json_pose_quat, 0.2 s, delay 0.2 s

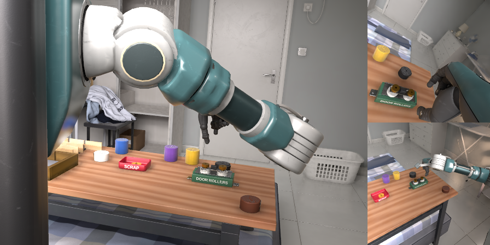R 554 -380 185, 24 -18 -95, 76 -57 30, 27, tips 15 18 125, 15 76 125, 6 44 74, -10 40 66, -22 39 59. Camera -477 -178 432, 97 -11 -20, -10 -99 6
{"arm": {"position": [0.554, -0.380, 0.185], "rotation": [0.134, 0.884, 0.443, 0.070], "gripper": 0.027, "thumb": [0.015, 0.018, 0.125], "index": [0.015, 0.076, 0.125], "middle": [0.006, 0.044, 0.074], "ring": [-0.010, 0.040, 0.066], "little": [-0.022, 0.039, 0.059]}}

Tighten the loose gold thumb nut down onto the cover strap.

{"arm": {"position": [0.526, -0.376, 0.184], "rotation": [0.154, 0.869, 0.464, 0.081], "thumb": [0.015, 0.017, 0.124], "index": [0.014, 0.075, 0.126], "middle": [0.006, 0.044, 0.075], "little": [-0.021, 0.039, 0.059]}}
